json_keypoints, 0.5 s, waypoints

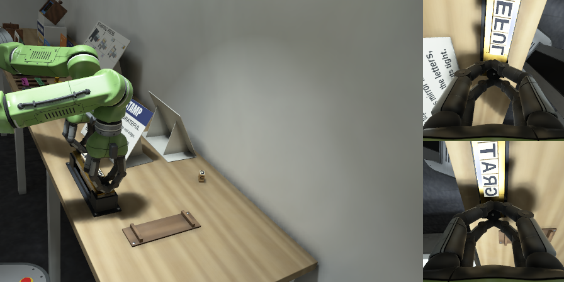R 412 -123 70, -1 -1 -100, 93 36 -1, 0, tips 19 -4 145, 18 4 145, -18 3 146, -18 -3 145. L 333 62 70, 0 0 -100, -88 -48 0, 0, tips 20 2 144, 18 -6 147, -18 -2 145, -18 5 145. Base. Camera 442 -907 600, 25 87 -43, 97 -19 18
{"right": {"points": [412.5, -122.6, 190.3, 402.5, -126.7, 70.4, 421.2, -119.6, 70.3], "thumb": [19.3, -4.4, 144.8], "index": [18.4, 4.3, 145.0], "middle": [-18.4, 2.9, 145.8], "ring": [-18.4, -3.1, 145.4]}, "left": {"points": [333.0, 61.2, 189.8, 324.3, 56.8, 69.8, 341.9, 66.4, 69.9], "thumb": [20.0, 1.5, 144.4], "index": [18.4, -5.5, 147.0], "middle": [-18.4, -2.0, 144.7], "ring": [-18.4, 4.8, 145.5]}, "base": [0.0, 0.0, 0.000]}

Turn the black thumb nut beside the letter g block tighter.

{"right": {"points": [412.0, -122.6, 191.5, 402.1, -126.7, 71.6, 420.7, -119.6, 71.5], "thumb": [18.3, 3.1, 141.5], "index": [18.4, -8.0, 138.8], "middle": [-18.4, -12.1, 137.8], "ring": [-18.4, 12.1, 137.5]}, "left": {"points": [331.8, 60.8, 191.3, 323.0, 56.6, 71.3, 340.6, 66.2, 71.4], "thumb": [18.8, -7.7, 139.6], "index": [18.4, 15.0, 135.9], "middle": [-18.4, 13.2, 136.2], "ring": [-18.4, -12.4, 136.6]}, "base": [0.0, -0.2, 0.000]}
